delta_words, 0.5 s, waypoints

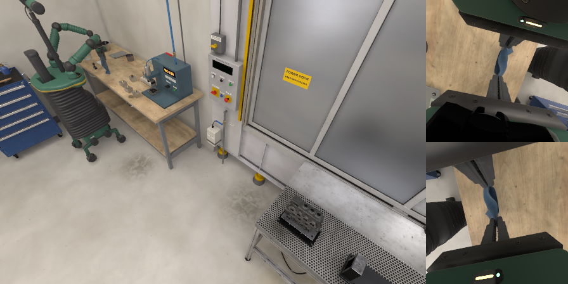R -1342 1172 2547, -4 100 4, 62 0 78, 7. L -1418 1156 2609, 8 99 -6, -62 0 -78, 2. Base. Camera 1442, -1 72 69, 100 1 0

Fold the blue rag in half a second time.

R right 17 up 83 away 10 tipaway 0 close 2 L right 17 up 83 away 9 tipaway 0 close 2 B500500500
